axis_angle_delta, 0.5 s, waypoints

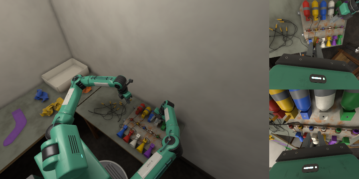R 667 -45 107, -48 21 -85, 14 -94 -32, 27. L 554 147 326, 12 -21 -97, -11 -97 19, 10. Base. Camera 154 -285 1145, 48 44 -76, 69 -73 1

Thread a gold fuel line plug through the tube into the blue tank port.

right position: -1.0 2.5 -3.0
left position: 1.1 -9.9 -10.0; rotation: -0.19 0.81 -0.56 19.4; gripper: 0.0
base: 0.0 0.0 0.0
